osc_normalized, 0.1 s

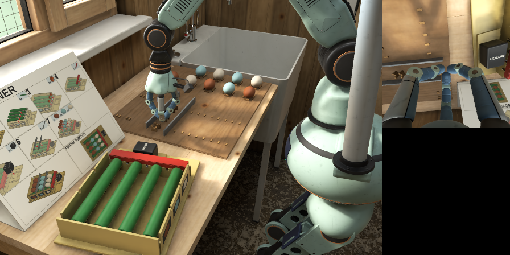R 442 145 89, 0 2 -100, 58 82 2, 6, tips 0 -12 144, 9 5 143, -9 5 143. Base. Camera -12 955 650, 34 -77 -55, -91 -41 0

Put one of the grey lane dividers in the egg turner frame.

[0.004, -0.061, -0.001, -0.007, -0.002, -0.115, 0.72, 0.000, 0.000, 0.000, 0.000, 0.000, 0.000, 0.000, 0.000, 0.000, 0.000, 0.000, 0.000]
